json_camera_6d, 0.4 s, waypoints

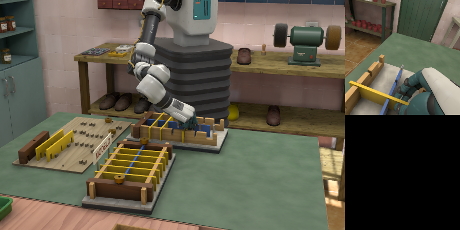R 55 42 1593, 16 71 69, 96 6 -28, 1, tips 15 39 124, 24 56 125, 7 55 125, -9 38 59, -21 39 53. Base. Camera 640, 0 -94 -34
{"arm": {"position": [0.055, 0.042, 1.593], "rotation": [0.243, -0.704, 0.667, 0.957, 0.063, -0.282], "gripper": 0.001, "thumb": [0.015, 0.039, 0.124], "index": [0.024, 0.056, 0.125], "middle": [0.007, 0.055, 0.125], "ring": [-0.009, 0.038, 0.059], "little": [-0.021, 0.039, 0.053]}, "base": [0.000, 0.000, 0.000]}

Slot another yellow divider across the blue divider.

{"arm": {"position": [0.054, 0.042, 1.592], "rotation": [0.243, -0.704, 0.667, 0.957, 0.063, -0.282], "gripper": 0.011, "thumb": [0.015, 0.035, 0.124], "index": [0.024, 0.060, 0.125], "middle": [0.007, 0.060, 0.125], "ring": [-0.009, 0.038, 0.058], "little": [-0.021, 0.039, 0.053]}, "base": [0.000, 0.000, 0.000]}
